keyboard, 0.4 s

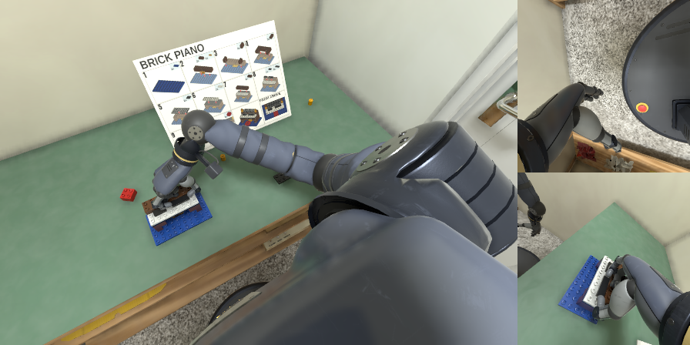R -204 574 271, 1 100 -7, -85 -3 -53, 26, tips 16 18 107, 16 75 108, 6 44 73, -10 40 65, -21 39 59. L -184 976 -269, 65 66 -38, 69 -72 -8, 96, tips 15 12 123, 21 -106 124, 4 -106 125, -13 -107 122, -28 -104 102. Base. Head -43 58. Camera 1436, 0 85 53, 100 0 0

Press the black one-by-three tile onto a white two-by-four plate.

R> f1 x15 thumb 0 3 -1 index 1 -2 0 middle 0 0 -3 ring 0 0 -2 little 1 0 -2
